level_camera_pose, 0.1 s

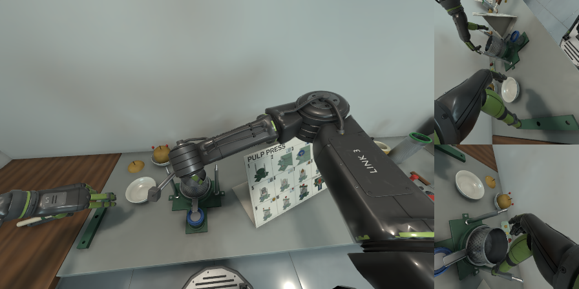R -101 427 317, 25 94 24, -71 1 70, 95, tips 15 -17 121, 18 109 122, 4 77 118, -12 84 120, -27 95 106. L -398 462 201, -11 94 32, -94 0 -34, 96, tips 15 12 123, 23 -105 124, 6 -106 125, -10 -40 66, -22 -39 59. Base. Camera 624, 0 68 73, 100 0 0
R475607329525594524429501570095t500500500i500500500m500500500r500500500l500500500 L400616300489594532406500466096t500500500i500500500m500500500r500500500l500500500 B500500500

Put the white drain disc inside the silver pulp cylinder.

R475607329525594524429501570072t501504502i498498501m502466458r502456450l506443463 Li501499500m500500499
